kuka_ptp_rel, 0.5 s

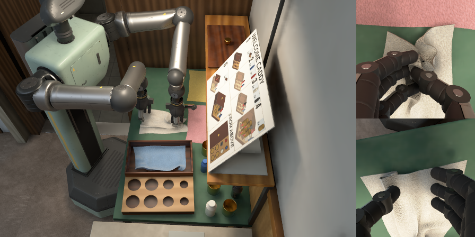R joints 99 -11 -108 110 -68 2 102, 303 108 848, -1 1 -100, -32 95 1, 39, tips 0 -30 145, 23 28 147, 0 27 147, -23 28 147. L joints 103 30 -123 111 -63 1 -82, 468 160 829, -1 1 -100, 33 -94 -2, 0, tips 0 3 144, 23 -6 144, 0 -15 148, -23 2 143. Torso joints 706. Base. Camera 908 -696 2065, -28 55 -78, 89 45 0

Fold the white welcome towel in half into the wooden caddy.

R: PTP_REL {A1 -0.21, A2 0.02, A3 -0.26, A4 -0.12, A5 0.13, A6 -0.22, A7 -0.16}
R: GRIP(39.5)
L: PTP_REL {A1 -0.42, A2 -0.15, A3 -0.13, A4 -0.30, A5 0.24, A6 -0.31, A7 -0.13}
